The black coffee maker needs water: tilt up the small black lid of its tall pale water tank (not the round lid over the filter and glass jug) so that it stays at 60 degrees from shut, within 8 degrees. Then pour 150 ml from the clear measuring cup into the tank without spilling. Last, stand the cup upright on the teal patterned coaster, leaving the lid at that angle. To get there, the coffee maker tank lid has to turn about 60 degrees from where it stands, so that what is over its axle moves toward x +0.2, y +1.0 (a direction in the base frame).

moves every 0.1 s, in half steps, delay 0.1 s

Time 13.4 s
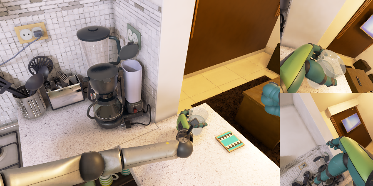C539 R529541279426517565555459573096t515488623i521606624m504606625r487607622l472604602e557626209 L567674412579532553555501417074t516500625i521411626m504413626r487415622l473415610e462658345

L490454497
L479440493496498498500
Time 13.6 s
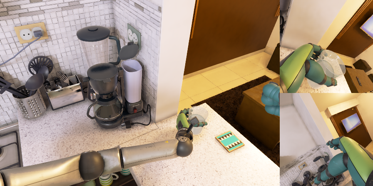C539 R529541280426517565555459573096t515488623i521606624m504606625r487607622l472604602e557626209 L567672412579533552555500417074t515500625i520411626m504413626r487415622l473415610e461658345

L464430488496498495500
L448428484494496495500e457516530
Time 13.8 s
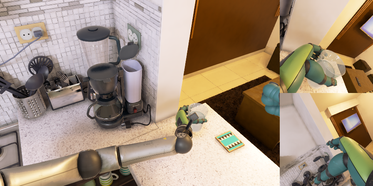C539 R529541279426517565555459573096t515488623i521606624m504606625r487607622l472604602e557626209 L565665412579533552556499417074t515500625i520411626m503413626r487415622l473415610e459659347

L434432479492496494500e450518530
L425434479491496491500e450520526
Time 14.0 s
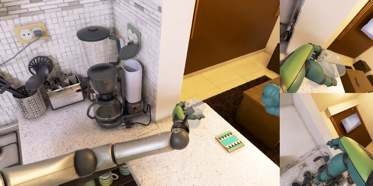C539 R529541279426517565555459573096t515488623i521606624m504606625r487607622l472604602e557626209 L559658410578533553557496418074t515500625i520411626m503413626r487415622l473415610e454660350

L419440478489496490500e450520521
L416440479489494490500e453516521
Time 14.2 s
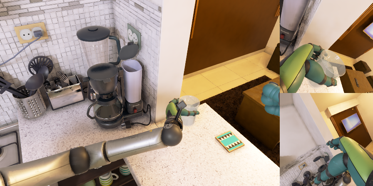C539 R529541279426517565555459573096t515488623i521606624m504606625r487607622l472604602e557626209 L551651407579532553558491419074t515500625i520411626m503413626r487415622l473415610e449663353

L416442483489496490500e457512518
L417442486489496487500e459510517
